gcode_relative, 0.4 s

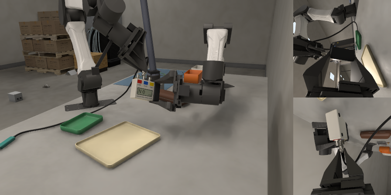R 296 -158 177, 24 75 -62, -92 -3 -38, 13. L 314 -130 104, -56 -83 3, 34 -26 -90, 60. Camera 937 -391 319, -88 34 -32, 36 93 -2

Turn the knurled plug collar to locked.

T1 G91 G1 X-0.6 Y1.5 Z0.9 A0.5 B0.0 C0.4 S8.0
T2 G91 G1 X0.3 Y0.7 Z0.8 A-0.7 B-0.8 C0.1 S49.4
